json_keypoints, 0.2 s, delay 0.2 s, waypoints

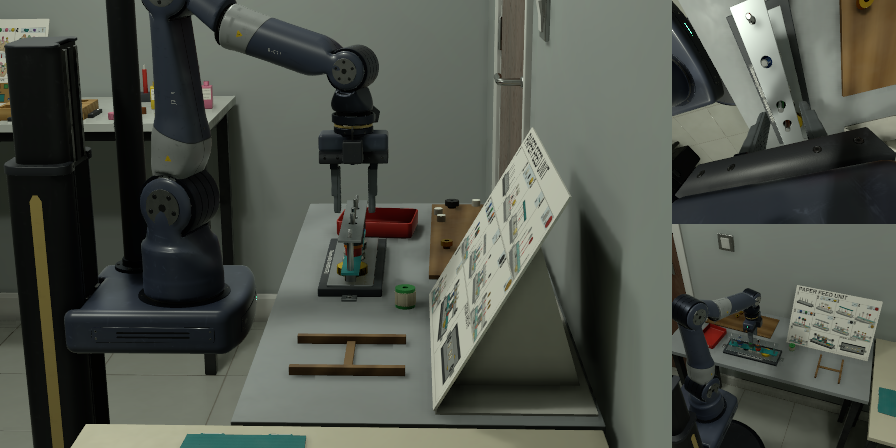R 373 -104 113, 0 -1 -100, 100 0 0, 45. Base. Camera 464 -1880 570, -7 96 -27, 100 6 -2
{"arm": {"points": [372.7, -102.9, 232.7, 340.4, -103.8, 112.7, 405.2, -103.9, 112.7]}, "base": [0.0, 0.0, 0.000]}

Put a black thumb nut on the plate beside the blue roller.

{"arm": {"points": [481.3, -76.5, 232.7, 453.2, -93.0, 112.7, 509.4, -60.9, 112.6]}, "base": [0.1, 0.1, 0.000]}
